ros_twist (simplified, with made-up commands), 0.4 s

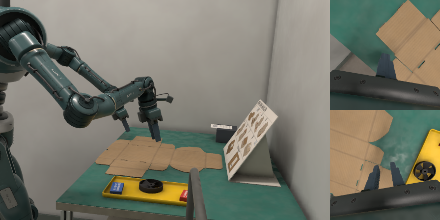R 529 -273 904, 29 -2 -96, -6 -100 0, 26. L 602 197 812, 43 -3 -90, -8 -100 0, 0. Base. Camera -43 -1393 1251, 47 86 -19, 88 -46 6

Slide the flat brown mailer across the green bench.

right_twist: {linear: {x: -0.005, y: 0.002, z: -0.143}, angular: {x: 0.00, y: 0.00, z: -0.01}}
right_gripper: {position: 0.000}
left_twist: {linear: {x: 0.000, y: 0.001, z: -0.096}, angular: {x: 0.00, y: 0.00, z: 0.00}}
left_gripper: {position: 0.000}
cmd_vel: {linear: {x: 0.000, y: 0.000}, angular: {z: 0.000}}
